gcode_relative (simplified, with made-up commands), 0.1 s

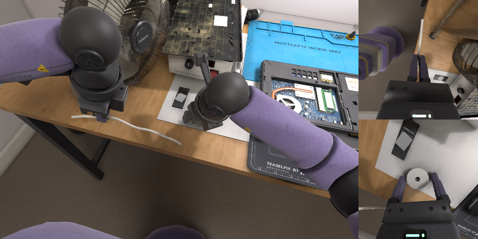R 398 47 21, 35 24 -91, 57 -82 0, 56. L 298 218 100, 2 28 -96, 99 15 7, 4. Camera 135 21 404, 52 15 -84, 27 -96 0

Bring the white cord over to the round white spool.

T1 G91 G1 X0.7 Y0.3 Z7.2
T2 G91 G1 X0.0 Y0.0 Z0.0 A0.0 B0.0 C0.0 S4.3
